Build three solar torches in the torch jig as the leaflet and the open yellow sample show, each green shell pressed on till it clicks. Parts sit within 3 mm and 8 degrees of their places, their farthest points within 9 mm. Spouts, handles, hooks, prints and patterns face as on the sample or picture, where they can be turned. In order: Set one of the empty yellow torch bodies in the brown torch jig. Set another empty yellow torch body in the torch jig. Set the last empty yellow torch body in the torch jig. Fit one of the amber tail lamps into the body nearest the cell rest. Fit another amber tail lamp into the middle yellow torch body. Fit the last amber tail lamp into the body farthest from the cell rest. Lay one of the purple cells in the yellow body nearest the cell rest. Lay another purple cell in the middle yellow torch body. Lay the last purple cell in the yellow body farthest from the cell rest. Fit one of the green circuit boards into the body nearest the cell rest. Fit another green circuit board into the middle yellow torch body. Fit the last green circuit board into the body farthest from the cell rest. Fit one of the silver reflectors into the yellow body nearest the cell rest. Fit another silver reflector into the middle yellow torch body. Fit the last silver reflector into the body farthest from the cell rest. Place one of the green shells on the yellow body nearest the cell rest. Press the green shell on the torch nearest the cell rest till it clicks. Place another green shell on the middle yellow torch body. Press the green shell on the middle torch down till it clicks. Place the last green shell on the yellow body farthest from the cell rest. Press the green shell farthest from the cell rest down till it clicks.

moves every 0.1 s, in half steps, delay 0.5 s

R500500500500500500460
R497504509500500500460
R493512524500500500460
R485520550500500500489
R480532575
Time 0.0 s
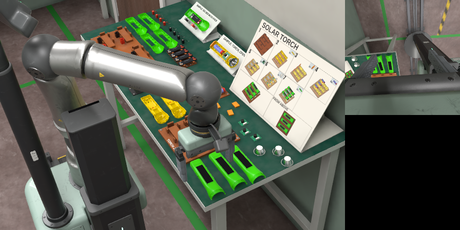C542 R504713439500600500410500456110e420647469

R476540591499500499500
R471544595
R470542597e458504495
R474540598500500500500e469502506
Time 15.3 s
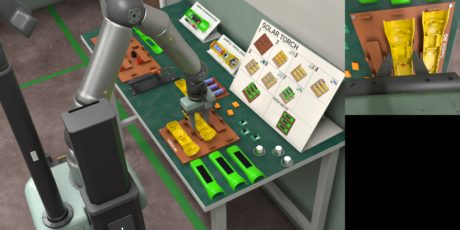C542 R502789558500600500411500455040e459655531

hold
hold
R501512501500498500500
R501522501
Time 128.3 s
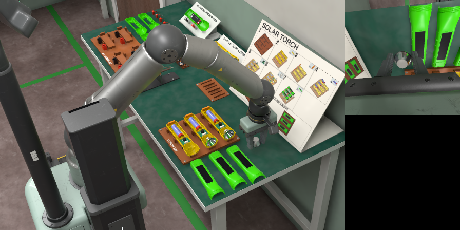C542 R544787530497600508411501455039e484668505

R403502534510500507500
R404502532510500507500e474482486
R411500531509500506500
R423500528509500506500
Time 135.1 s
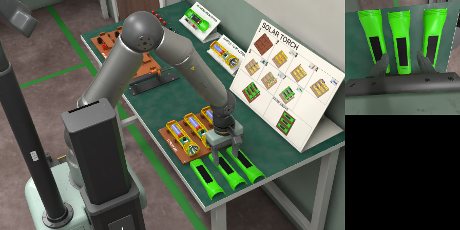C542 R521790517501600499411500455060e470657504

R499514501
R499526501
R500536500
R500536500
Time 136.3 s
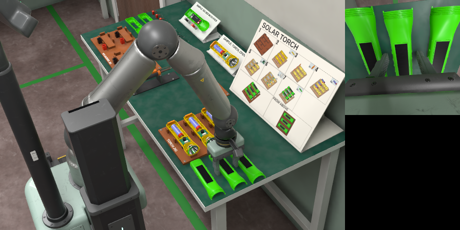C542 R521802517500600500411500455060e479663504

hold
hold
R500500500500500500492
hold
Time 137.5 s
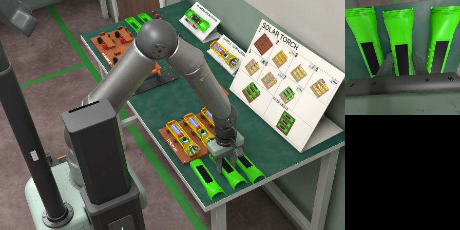C542 R521799517500600500411500455040e479663504

R490494602
R491498606
R493500605
R493498602
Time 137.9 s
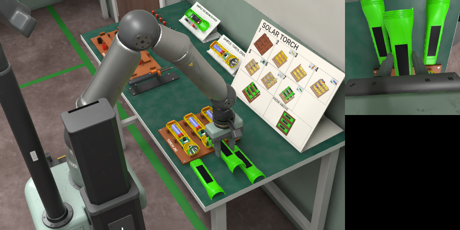C542 R521786525501600500411500455040e469656504

R491498595
R494502575
R496506552
R498510528
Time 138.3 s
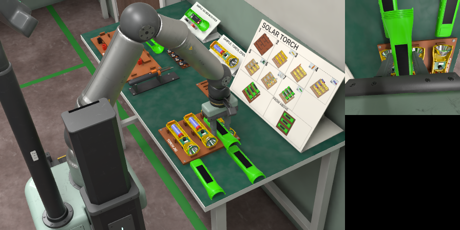C542 R519784548500600499411500455040e468657515

R497514511
R500510503
R503504500
R501502499
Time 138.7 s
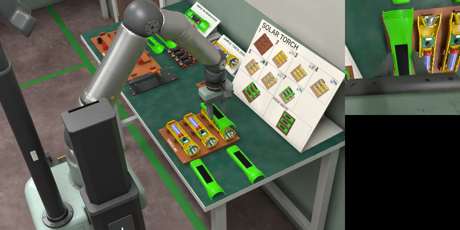C542 R517784567500600499411500455040e470660525

hold
R500500500
hold
R500502500
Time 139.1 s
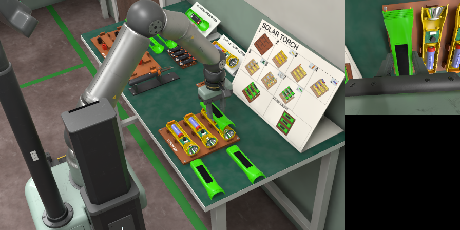C542 R517787569500600500411500455040e471662528

R500508500
R500516500
R500522500
R500522500
R501516499
R501512496
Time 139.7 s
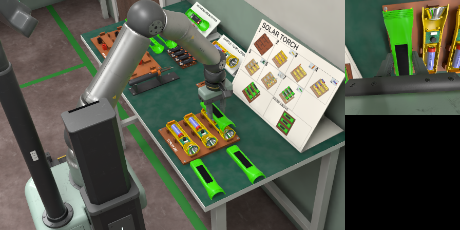C542 R517787569500600500411500455040e471662528

R500508497
R500506500501500501510
R500504500500500500509
R501500499500500500500
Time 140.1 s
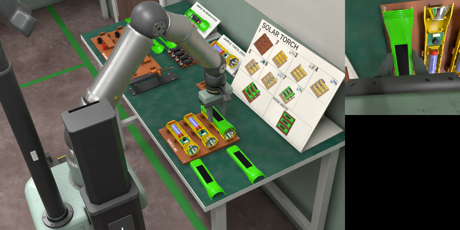C542 R517791569500600500411500455040e473664529

R500488500
R500478500
R500480500
R500488500
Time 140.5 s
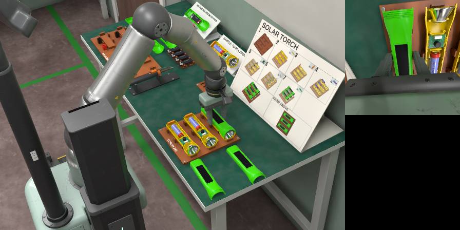C542 R517793569500600500411500455050e475665530

R500494500
hold
hold
R500500500500500500477
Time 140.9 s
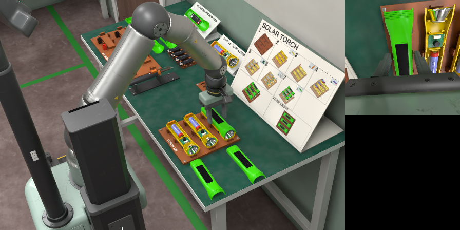C542 R517791569500600500411500455049e473664529

hold
hold
hold
R500504500
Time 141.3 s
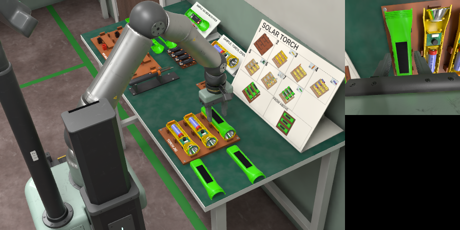C542 R517789569500600500411500455049e473663528

R500512500
R500518500
R500524500
R500528500
R500532500
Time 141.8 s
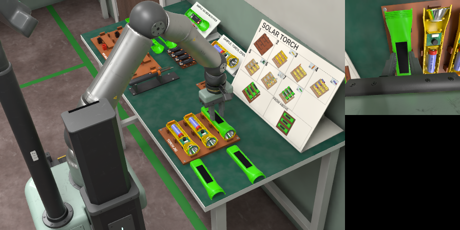C542 R517789569500600500411500455026e473663528

hold
hold
R500522500
R500514500
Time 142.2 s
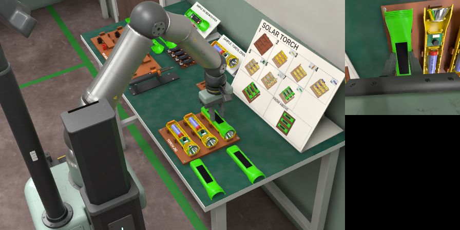C542 R517790569500600500411500455026e473664529

R500504500
R500498500500500500522
R500496500
hold
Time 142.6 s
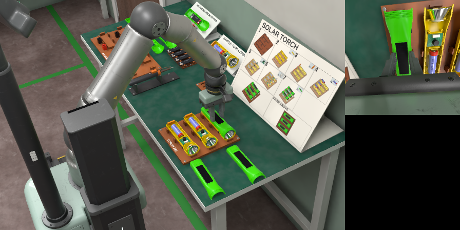C542 R517791569500600500411500455026e473664529

hold
R500502500
R500508500
R500514500
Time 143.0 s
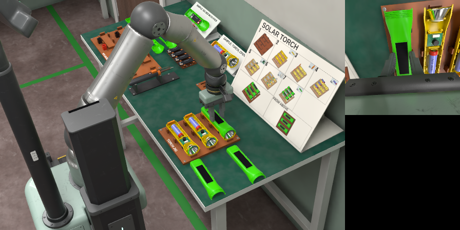C542 R517790569500600500411500455043e473664529

R500512500
R500508500
hold
R500502500
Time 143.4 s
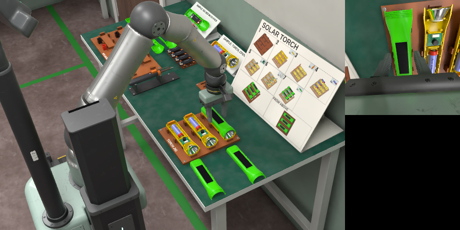C542 R517790569500600500411500455048e473663529

R500502500500500500486
hold
R500500500
hold
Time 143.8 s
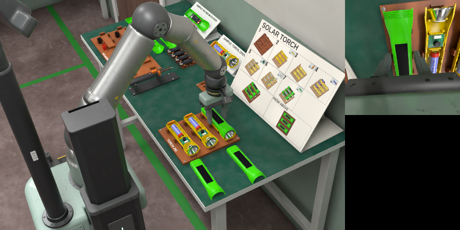C542 R517793569500600500411500455048e474665529

R500500500500500500492
hold
hold
R500498500
R500496500
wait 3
R500502500
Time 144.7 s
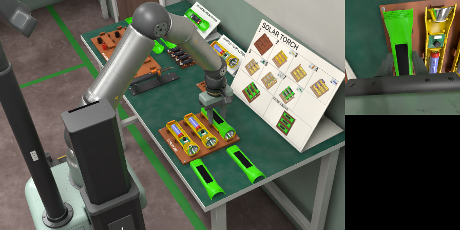C542 R517793569500600500411500455040e474665530

R500504500500500500512
hold
hold
hold
hold
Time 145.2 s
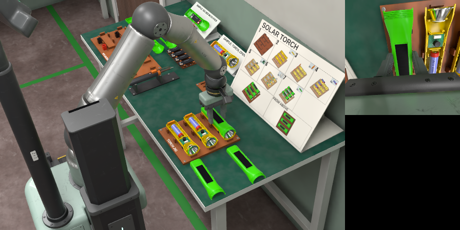C542 R517792569500600500411500455040e474664529

hold
R501484499
R503468494
R510466473
R521476447500500500508e497486458
R533490423
R541502406
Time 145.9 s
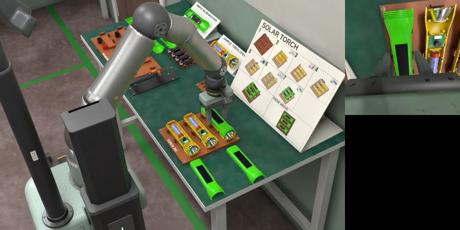C542 R517793569500600500411500455052e474665530

R543508402
R543510402
R541508403
R540508408
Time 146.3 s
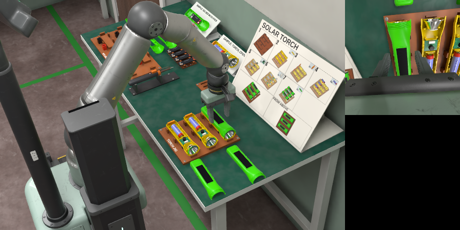C542 R520786563500600500411500455052e472661524

R532508425
R522510446
R514514469
R508516486
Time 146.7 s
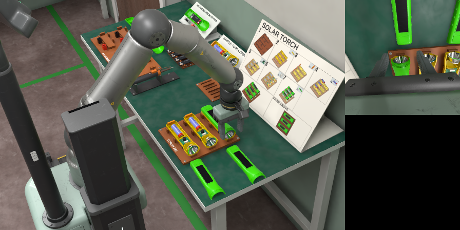C542 R529787541500600500411500455060e476661513

R503512497
R500506500
hold
hold
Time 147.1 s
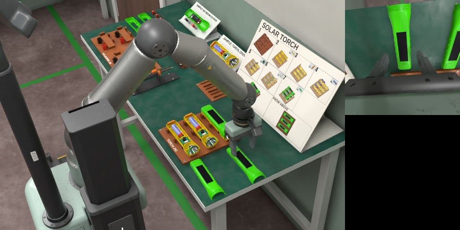C542 R536789525500600500411500455060e479663505

R499514501
R499526501
R500534500
R500536500
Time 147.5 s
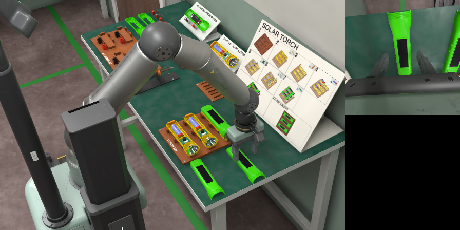C542 R537792523500600500411500455060e481665504

R499530501
R499520501
R500510500
R501504499
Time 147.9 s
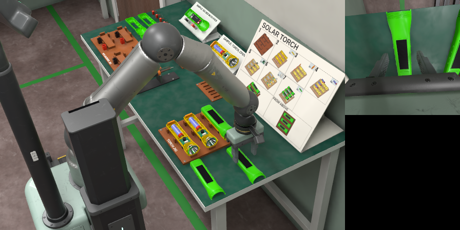C542 R537795523500600500411500455060e482666505

hold
R500502500500498500474
hold
R500500500
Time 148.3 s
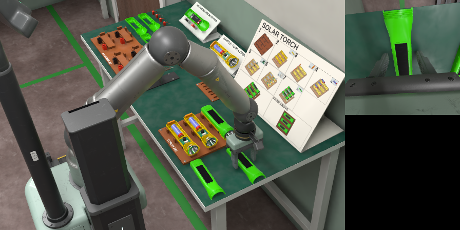C542 R536801523500600500411500455060e486670505

hold
hold
R500500500500500500492
hold
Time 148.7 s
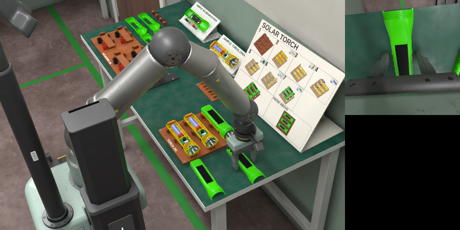C542 R537802523500600500411500454045e486670505

hold
R500484500
R499464501
R494436506
R487422513
R466438534
R446464556
R434484570
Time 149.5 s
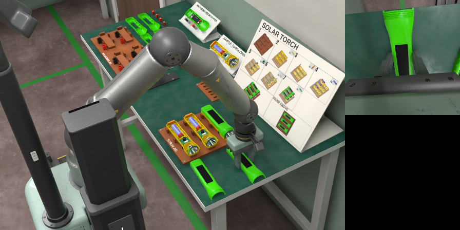C542 R537801523500600500411500454040e486669505

R429494576
R429498579
R427498577
R430498574
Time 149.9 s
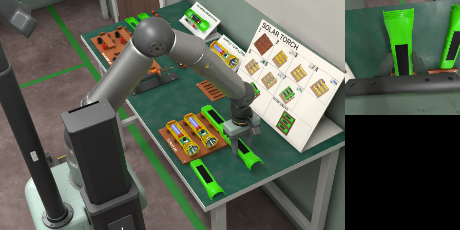C542 R533787527500600500411500454040e476661506

R436500569e479492527
R448502556
R464504540
R479510521
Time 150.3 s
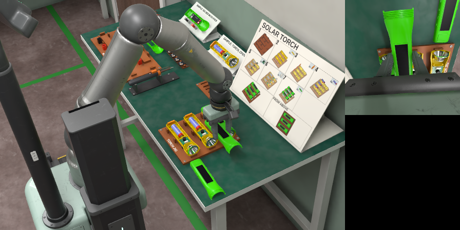C542 R518784543500600500411500454040e467656514

R492514509
R497510503
R499506501
hold
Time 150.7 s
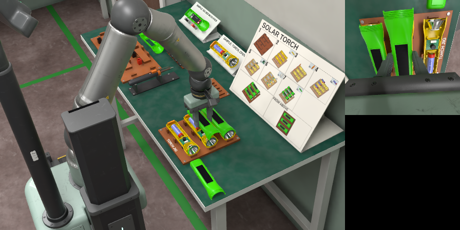C542 R504784558500600500411500454040e462654521

hold
hold
R503508500
R503518500
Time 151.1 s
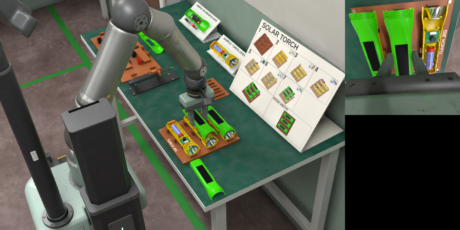C542 R501787561500600500411500454040e463655523

R500524500
R500522500
R501518499
R503512497
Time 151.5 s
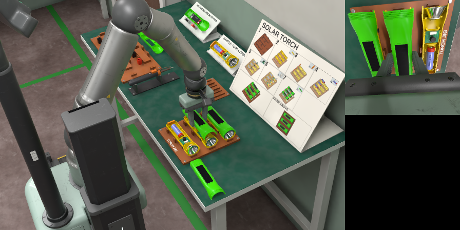C542 R501787561500600500411500454040e463655523

R501506496
R500506497500500500510
R501504499500500500509
hold
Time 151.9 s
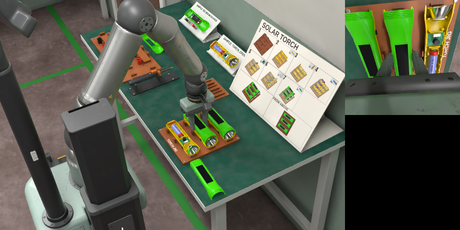C542 R501792561500600500411500454040e466657525

R500502500
R500498500
R500488500
R499480499
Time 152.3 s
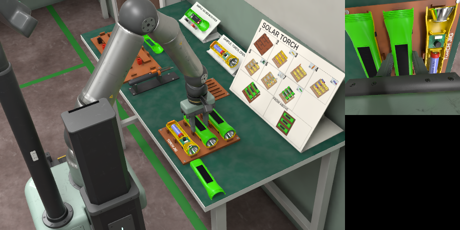C542 R501793561500600500411500454049e467658526

R497480500
R500486503
hold
hold
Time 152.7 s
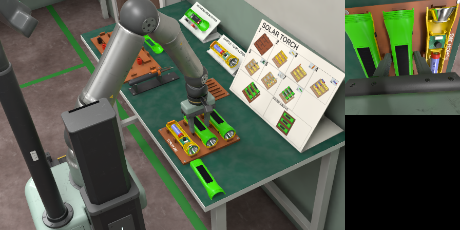C542 R501793561500600500411500454049e467659526

R500500500500500500477
hold
hold
hold
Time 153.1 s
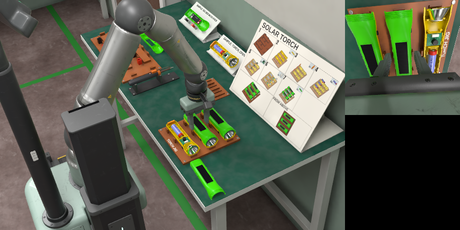C542 R501790561500600500411500454049e465657524

R500502500
R500508500
R500514500
R499520499
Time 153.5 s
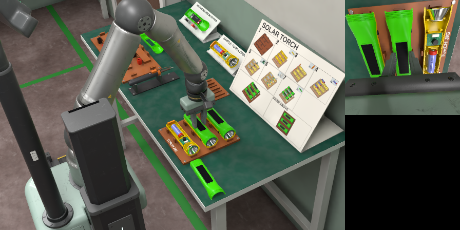C542 R501790561500600500411500454026e465657524

R499528499
R499532499
R499532499
hold
hold
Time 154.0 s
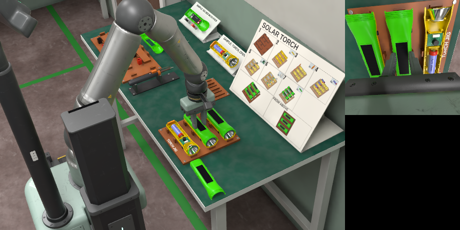C542 R501790561500600500411500454026e465657525

R499524499
R499516499
R499506499
R499500499500500500522
R499498499
hold
